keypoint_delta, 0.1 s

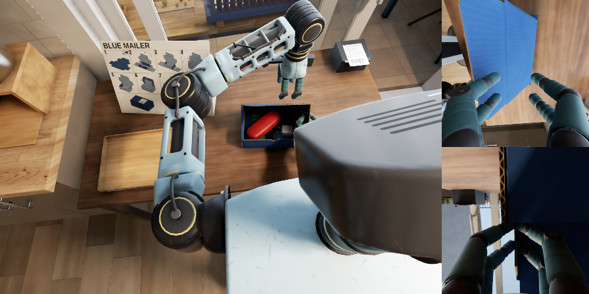R 230 742 419, 0 18 98, -100 0 0, 0, tips 18 -7 131, 19 7 131, -19 8 131, -19 -6 131. L 143 593 449, -1 100 0, 2 0 100, 44, tips 18 30 131, 19 -30 131, -19 -31 131, -19 30 131. Base. Camera 859, -9 91 40, 100 10 0

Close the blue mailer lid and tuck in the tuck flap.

R500500500505501501496501501t500509496i500486492m500484492r500516492 L496511482502500504500499495i500500500m500500501r500501500 B500500500
